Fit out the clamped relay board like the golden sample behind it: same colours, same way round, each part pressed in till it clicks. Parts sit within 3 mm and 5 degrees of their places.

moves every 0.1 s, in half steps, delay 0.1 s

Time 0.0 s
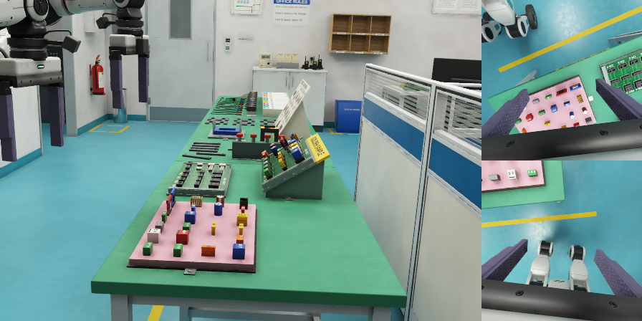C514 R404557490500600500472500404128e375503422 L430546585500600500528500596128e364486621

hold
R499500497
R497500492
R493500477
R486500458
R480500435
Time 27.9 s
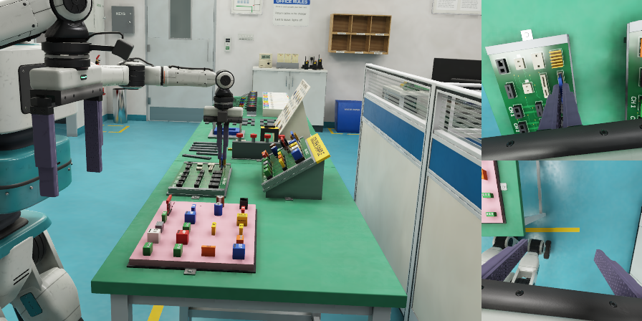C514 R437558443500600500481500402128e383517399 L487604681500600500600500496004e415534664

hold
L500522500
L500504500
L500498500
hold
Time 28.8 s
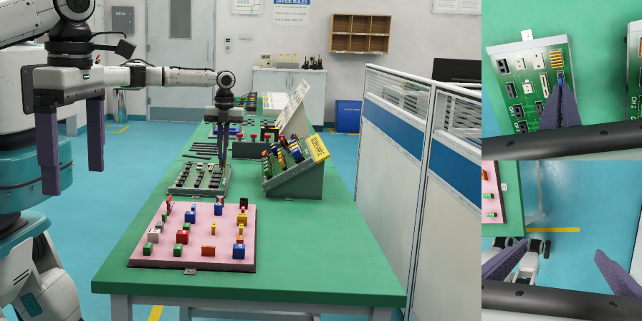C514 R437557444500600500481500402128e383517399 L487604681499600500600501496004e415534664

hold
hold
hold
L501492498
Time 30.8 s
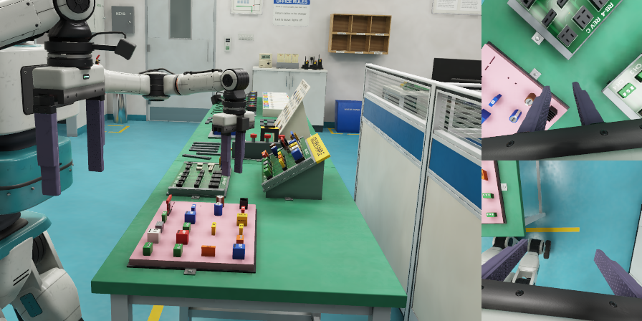C514 R437557444500600500481500402128e383517399 L498597602499600501560500580041e440542648

L517500368498452499500
L518502367498452499500e563508416
L519502369498452499500
L517502380498456499500
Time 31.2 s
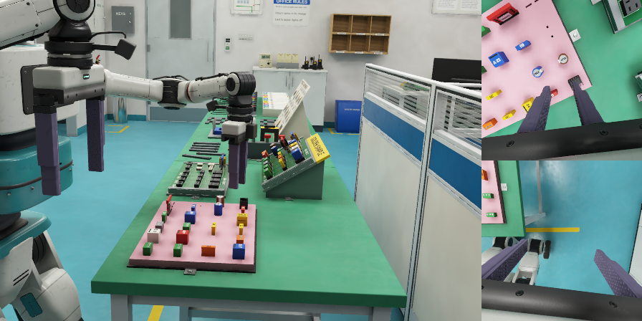C514 R437557444500600500481500402128e383517399 L501598573500600500528500596041e454544629

L513506394498460499500
L512516421498470499500
L509526449500482500500
L504530477500492500500
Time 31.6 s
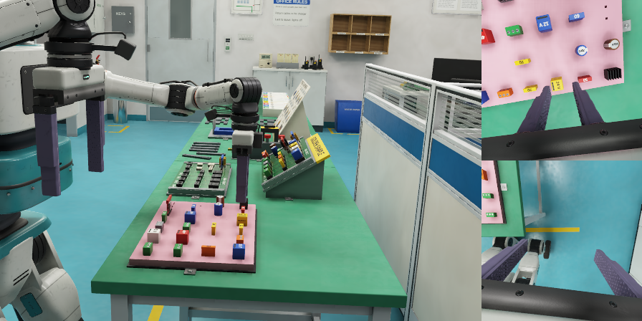C514 R437557444500600500481500402128e383517399 L504601556499600500505500600041e460546614

L500526493
L500518500
L500510500
hold
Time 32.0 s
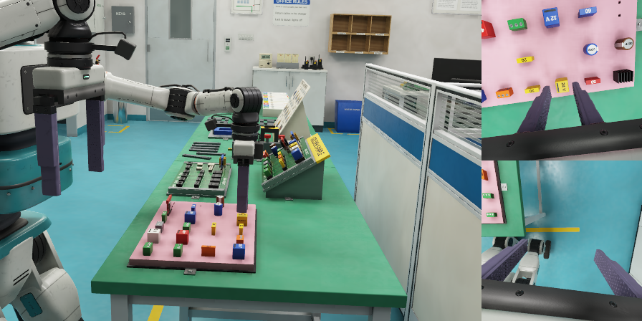C514 R437557444500600500481500402128e383517399 L504605555499600500504500600041e459548614

hold
hold
L500514500500498500493
L500530500
L500536500
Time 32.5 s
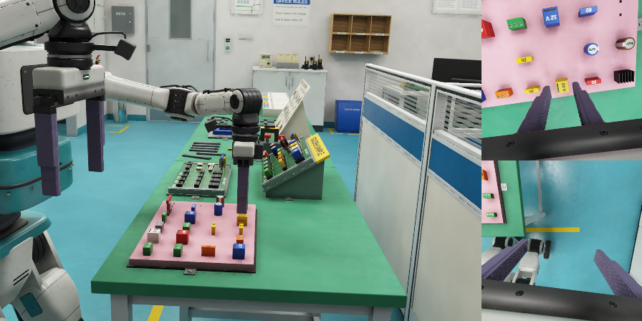C514 R437557444500600500481500402128e383517399 L504607555499600500504500600041e459550614

L502530501
L500516500
L500506500
hold
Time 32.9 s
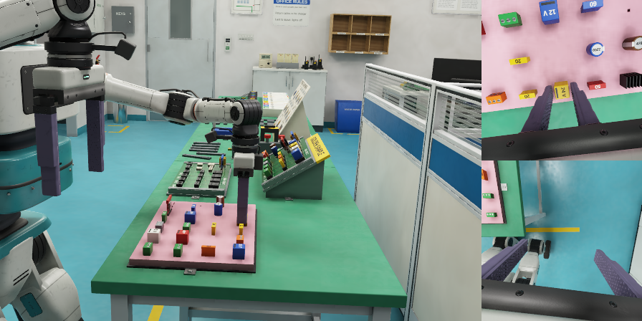C514 R437557444500600500481500402128e383517399 L504612555499600500504500600034e458552614

L499500502500500500465
hold
hold
hold
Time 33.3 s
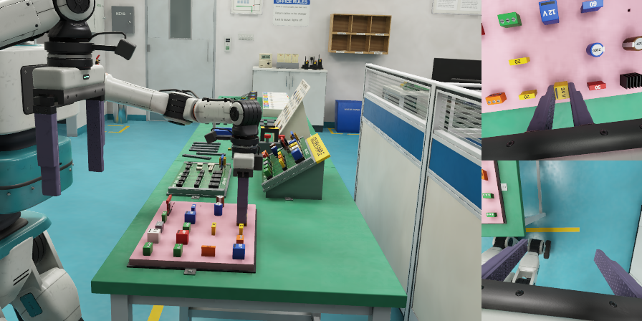C514 R437557444500600500481500402128e383517399 L504612555500600500504500600024e458552614

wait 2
L500488500
L500474500
L500458500
L501446503500502500500e504474505
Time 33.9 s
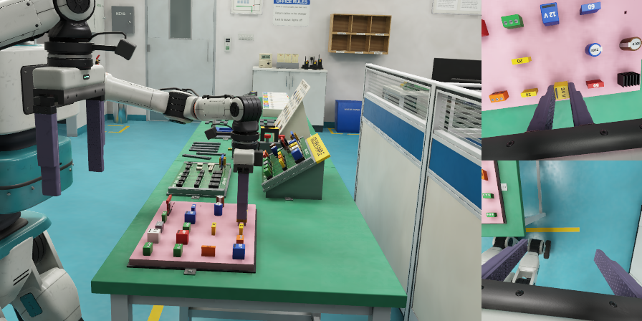C514 R437557444500600500481500402128e383517399 L504607555500600500504500600024e459550614

L497440517500508500500e502468517
L491442534500516500500e495470532
L486454564500528500500
L482468589500540500500
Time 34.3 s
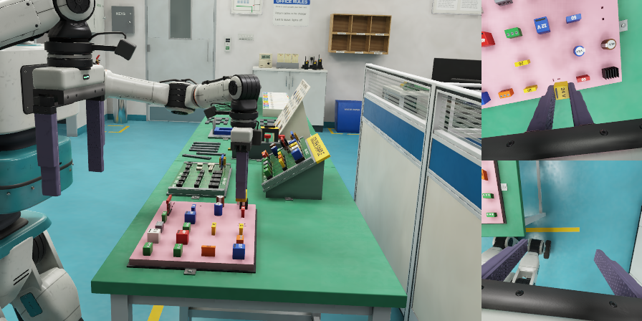C514 R437557444500600500481500402128e383517399 L502595563500600500516500599024e458544621

L478484608500548500500
L477496619502552501500
L475500622501554503500
L475500622501556503500
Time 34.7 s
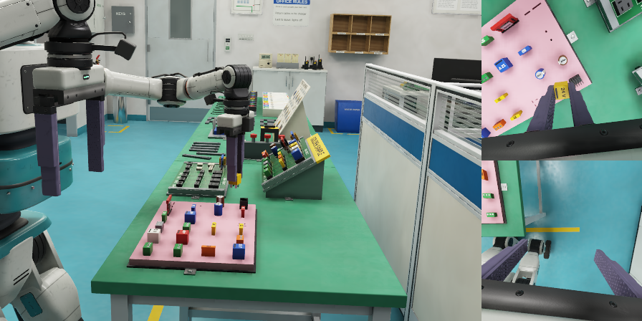C514 R437558444500600500481500402128e383517399 L497593587500600500552500586024e446542641

L475500622502556501500
L477500623500556500500
L475500622500556500500
L475500622503556499500
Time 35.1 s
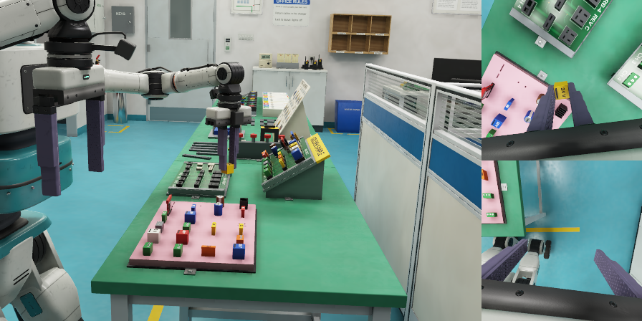C514 R437557444500600500481500402128e383517399 L493593611500600499579501561024e434540653

L475500622503556499500
L475500622500556500500
L475504618500554500500
L478508608502550501500
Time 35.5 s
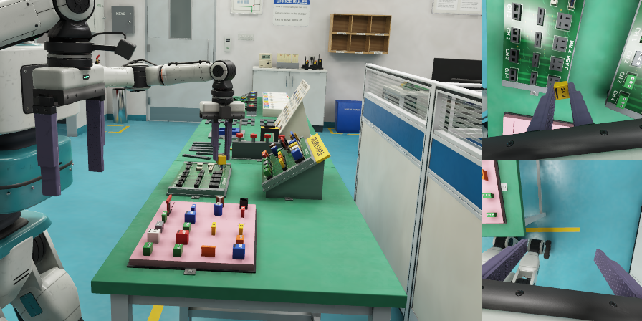C514 R437557444500600500481500402128e383517399 L486594640500600499598500519024e415534664

L484520586502540501500
L488532560501528498500
L494536534501516498500
L496534514
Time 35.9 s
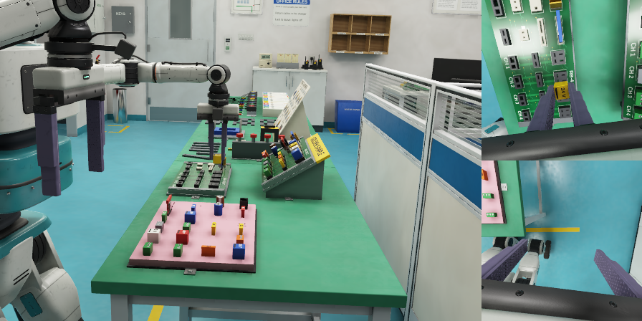C514 R437557444500600500481500402128e383517399 L483599655500600500600500497024e409532666

L501528503502502501500
L500522500
L500512500
L500506500
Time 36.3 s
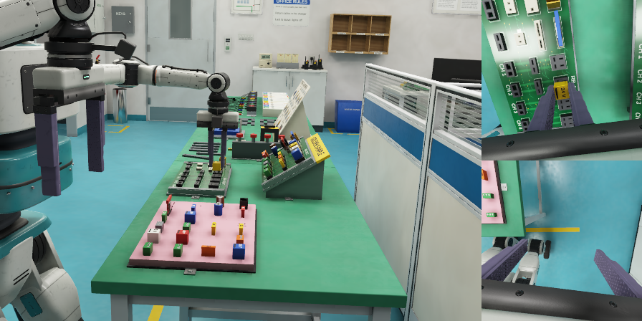C514 R437557444500600500481500402128e383517399 L484604655500600500600500496024e410532666

hold
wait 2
L500502500
L500506500
L500510500
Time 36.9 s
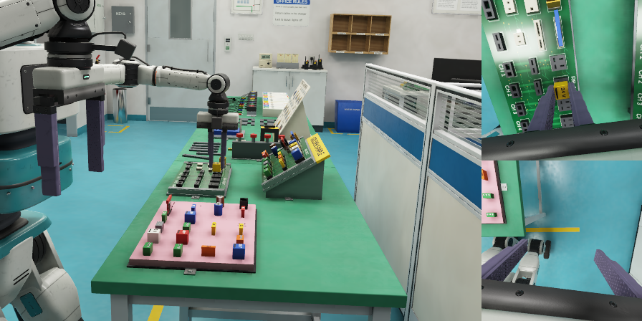C514 R437557444500600500481500402128e383517399 L484605655500600500600500496024e410532666

L500514500
L500522500
L500534500
L500542500
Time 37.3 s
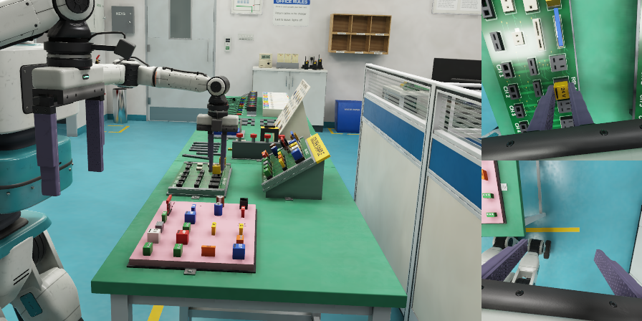C514 R437557444500600500481500402128e383517399 L484607655500600500600500496024e410533666

L500548500
L500548500
hold
hold
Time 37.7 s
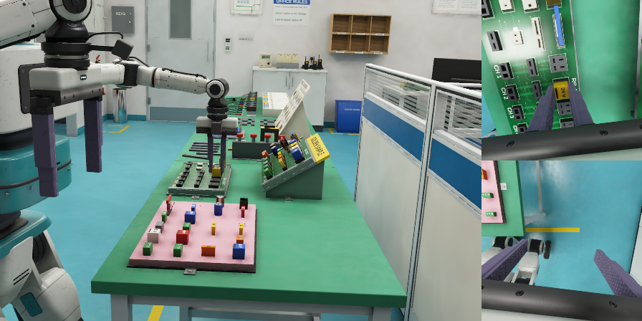C514 R437558443500600500481500402128e383517399 L484609655500600500600500497024e410533666

L500520500
L500502500
L500498500
hold
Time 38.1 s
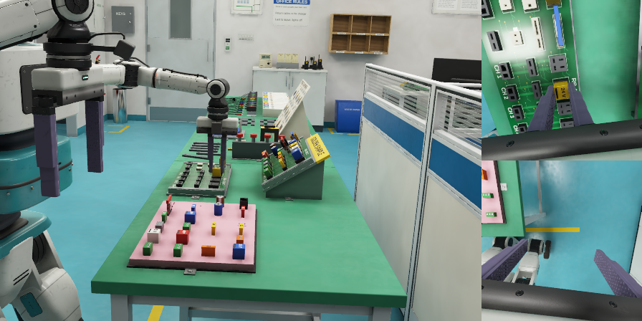C514 R437558444500600500481500402128e383517399 L484609655500600500600500496024e410533666

hold
hold
L500498500500500500510
L500498500500500500507
hold
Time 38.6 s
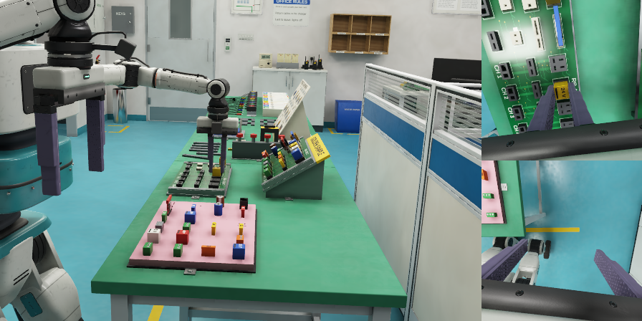C514 R437557444500600500481500402128e383517399 L484609655500600500600500496024e410533666

hold
hold
hold
L500498500
L500490500
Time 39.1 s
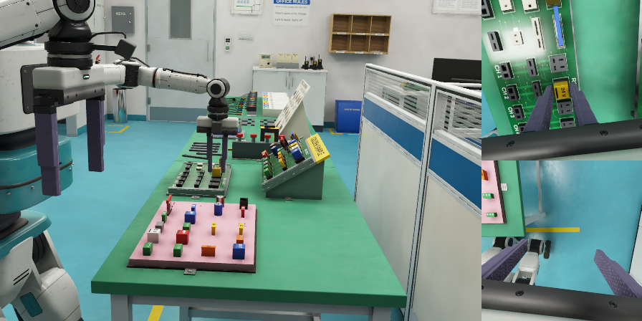C514 R437557444500600500481500402128e383517399 L484608655500600500600500496031e410533666

L498478499
L499466495
L496460486
L493462464
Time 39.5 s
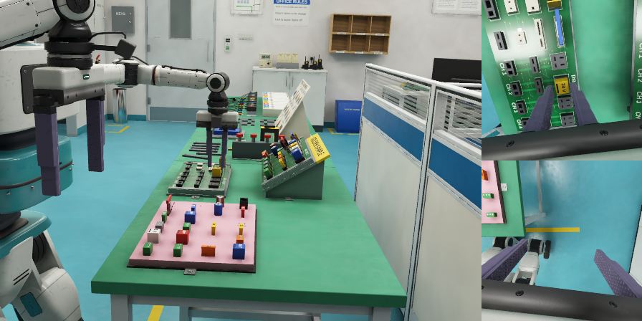C514 R437557444500600500481500402128e383517399 L483603654500600500600500496031e409532666

L485472438500500500510
L481484410
L476494391
L473500380
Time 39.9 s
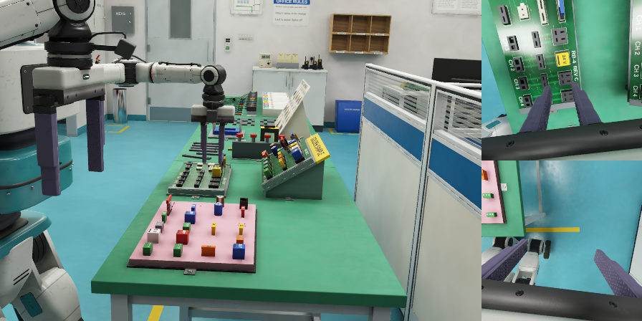C514 R437557444500600500481500402128e383517399 L480597639500600501600500497041e409532666

Re500502500 L472502377e535512488
L472502377
L472500377
L471502376
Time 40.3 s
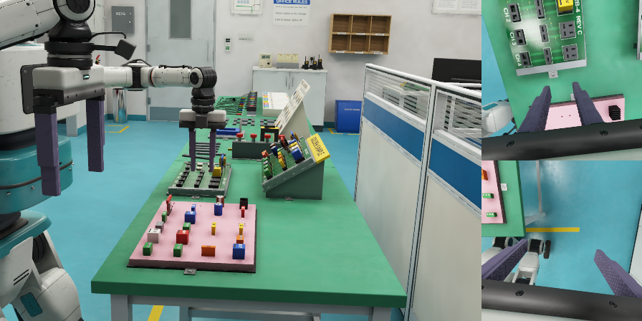C514 R437557444500600500481500402128e383517399 L473597609500600501600500496041e420536662

L472500377
L472500377e577526448
L472500377e581520436
L472500377e582522423
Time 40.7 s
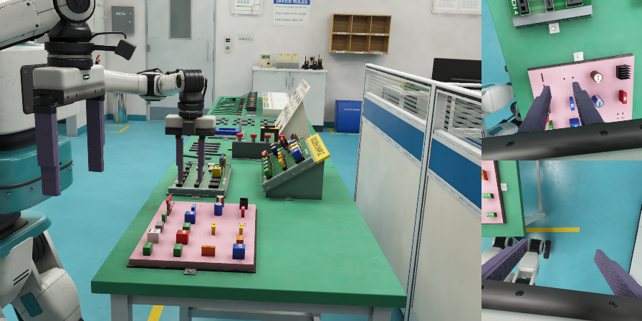C514 R437558444500600500481500402128e383517399 L467597582500600501600500496041e438542650

L472500377
L472502377
L471502376e569498394
L472500377e560486389
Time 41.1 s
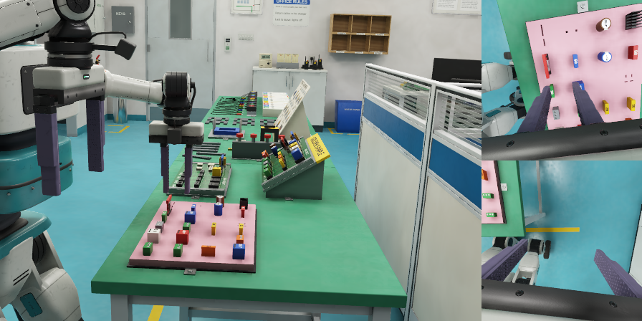C514 R437557444500600500481500402128e383517399 L461598555500600501600500497041e454545628

L473498380498502499500e549482392
L473502387e537480397
L475506400e524490403
L483516425e512504428
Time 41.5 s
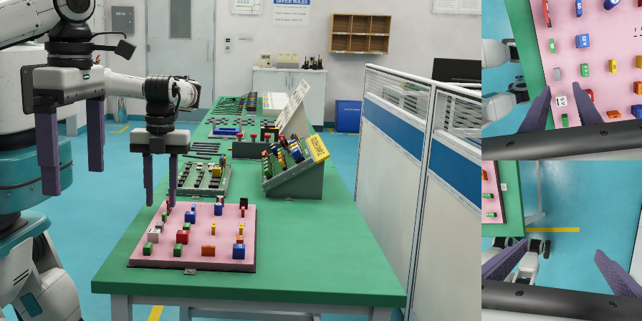C514 R437557444500600500481500402128e383517399 L455598531500600501600500496041e463541604

L491526453497500501500e504512458
L494530478
L498526492
L501518498
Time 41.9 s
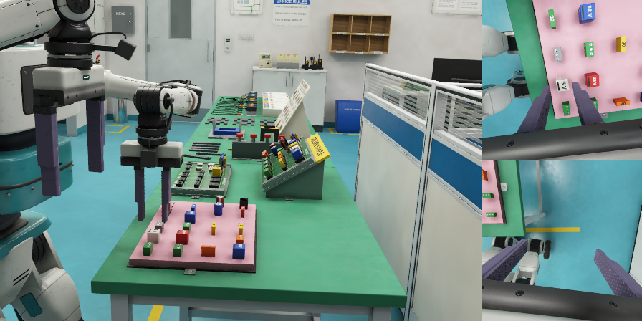C514 R437558444500600500481500402128e383517399 L454603524500600501600500496041e463543598

L502510501
hold
hold
hold
L500514500500500500493
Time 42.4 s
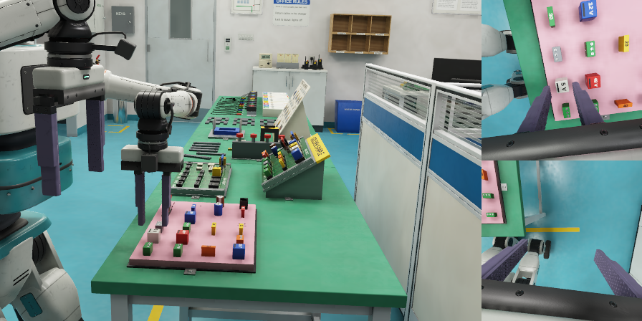C514 R437557444500600500481500402128e383517399 L454605524500600500600500496041e463545599

L502530501
L502534501
L500530500
L500518500
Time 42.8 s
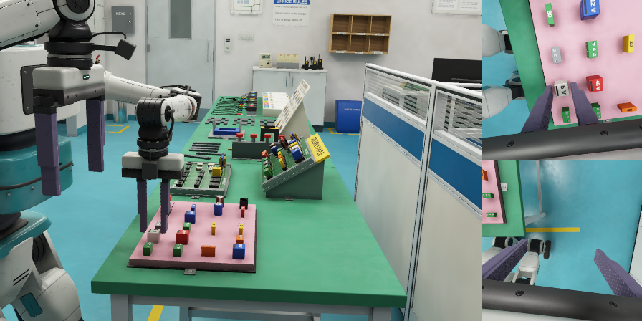C514 R437557444500600500481500402128e383517399 L454611525500600500600500496034e462548599

hold
hold
L500500500500500500465
hold
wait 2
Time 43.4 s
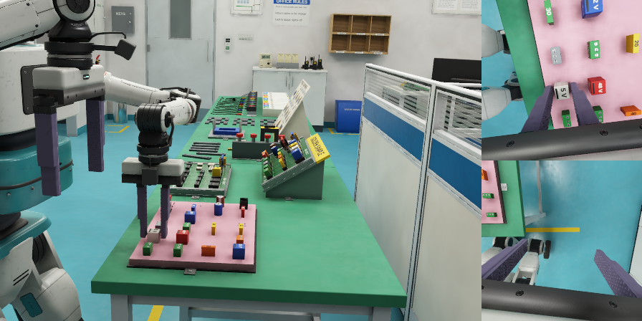C514 R437557444500600500481500402128e383517399 L454612525500600500600500496026e462548599

hold
hold
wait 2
L500488500
L500474500
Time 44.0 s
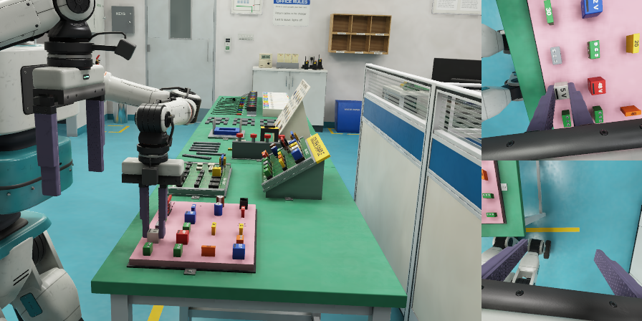C514 R437557444500600500481500402128e383517399 L454612525500600500600500496024e462548599

L500458500
L501446505
L503440518
L508444537
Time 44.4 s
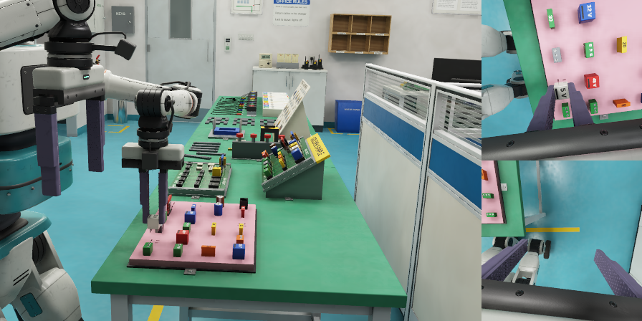C514 R437558444500600500481500402128e383517399 L454600526500600500600500496024e463543600

L517454566
L524468593
L528484614
L529496624e454492619
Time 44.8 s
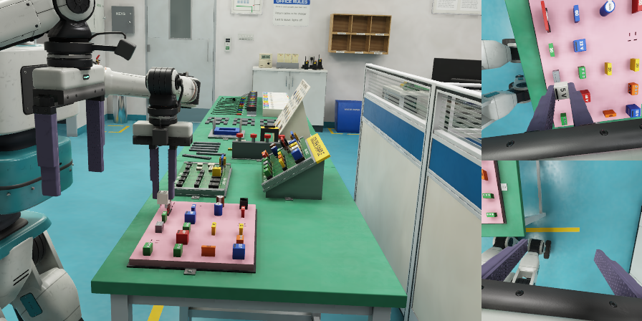C514 R437558444500600500481500402128e383517399 L458593541500600499600500496024e461540613

L530500627e441486621
L530500627
L532500628
L532500628
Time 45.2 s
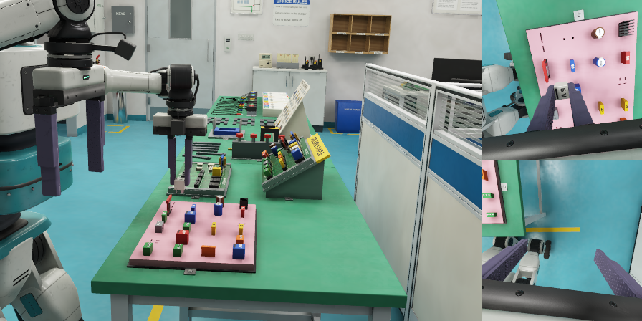C514 R437557444500600500481500402128e383517399 L466593572500600499600500496024e444537644

L532500628
L531500629
L532500628
L532500628
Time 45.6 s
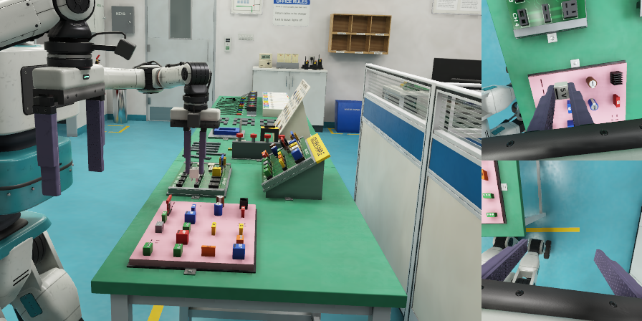C514 R437557444500600500481500402128e383517399 L473593600500600499600500496024e426535659

L532500628
L530500627
L529504621
L529510612
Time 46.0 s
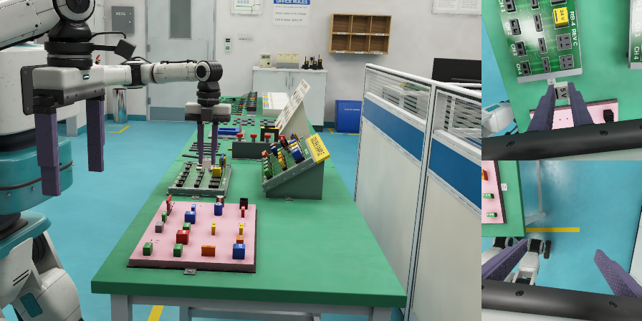C514 R437557444500600500481500402128e383517399 L479593628500600499600500496024e414532665

L524520590
L516530563
L508536535
L504536514
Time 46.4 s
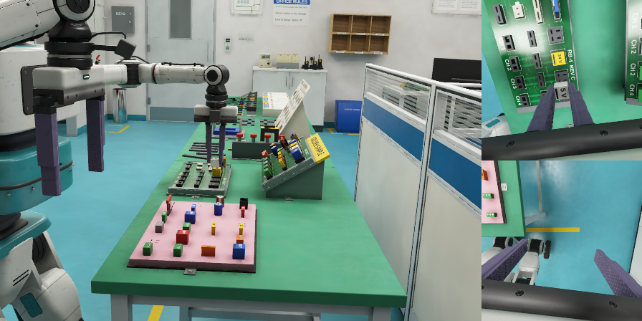C514 R437557444500600500481500402128e383517399 L483599643500600500600500496024e411532665

L502528504
L501522498
L499514497
hold
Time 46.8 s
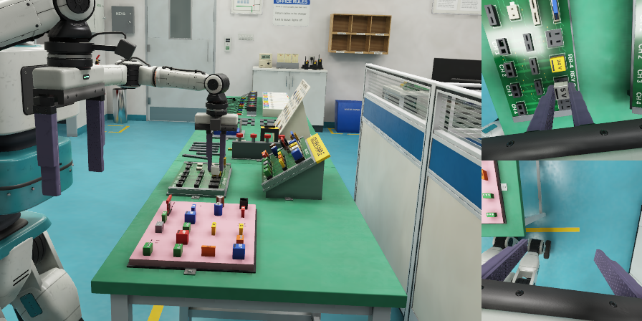C514 R437557444500600500481500402128e383517399 L483604643500600500600500496024e411533665

L500500500
L500500500
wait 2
L500502500
L499506502
L499510502500498500500
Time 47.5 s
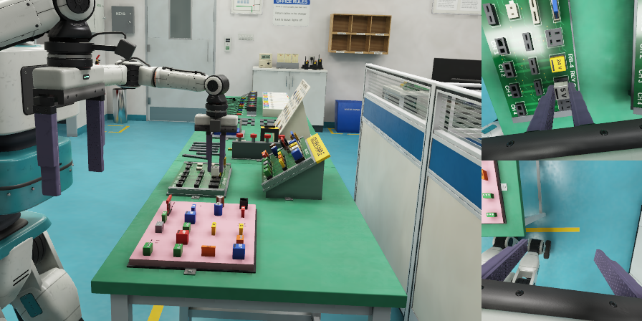C514 R437557444500600500481500402128e383517399 L483605643500600500600500496024e411533665

L502514501
L502522501
L500534500
L500540500
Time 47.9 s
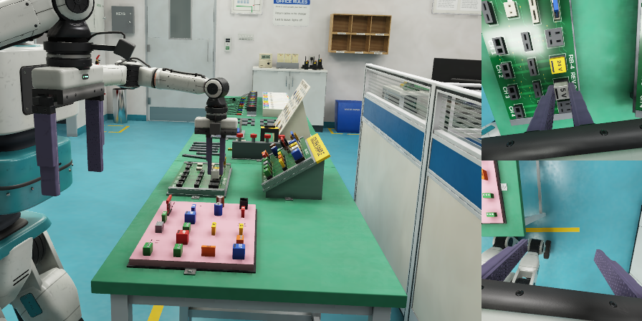C514 R437557444500600500481500402128e383517399 L483607643500600500600500497024e412533665

L500546500
hold
L500540500
hold
hold
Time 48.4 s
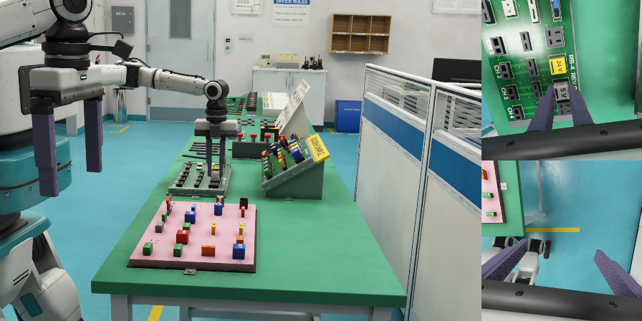C514 R437558444500600500481500402128e383517399 L483608643500600500600500497024e412534665

L500520500
L500502500
L500498500
hold
hold
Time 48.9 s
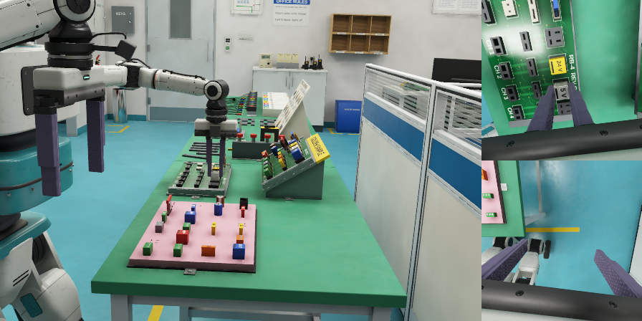C514 R437557444500600500481500402128e383517399 L483608643500600500600500497024e412534665

hold
L500498500499500502510
L500498500499500502507
hold
hold
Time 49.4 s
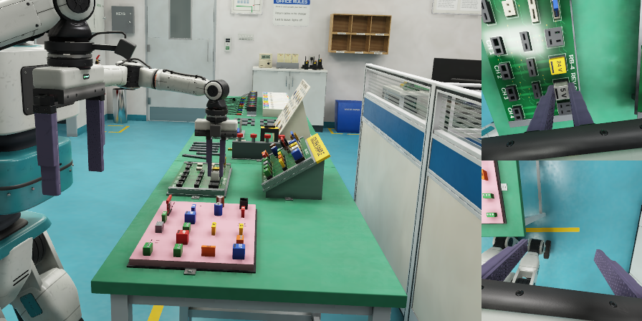C514 R437557444500600500481500402128e383517399 L483608643500600500600500497034e412533665

L498498499
L500490500
L500480500
L499466495
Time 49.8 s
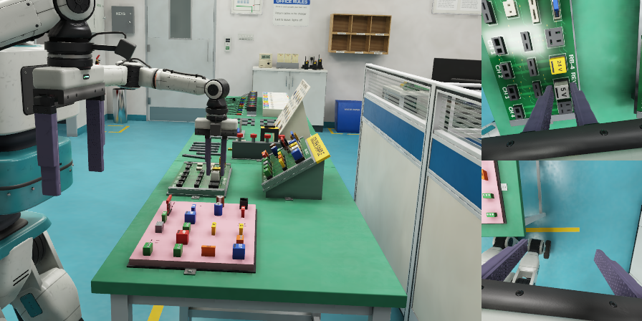C514 R437557444500600500481500402128e383517399 L483607643500600500600500497031e412533665

L497458485
L495462465
L490472441500502500510
L490484415e525500494
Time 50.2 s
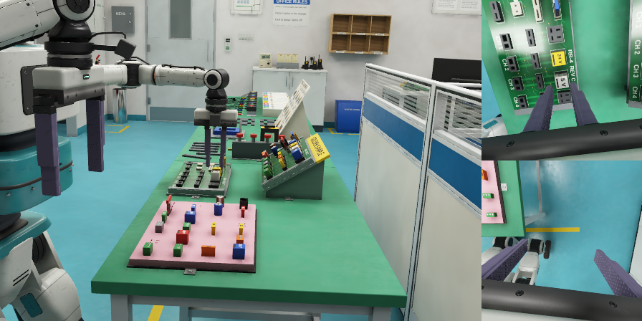C514 R437557444500600500481500402128e383517399 L482599639500600500600500497031e412533665

L487496395e538500487
L484500384
L484502381
L484502381
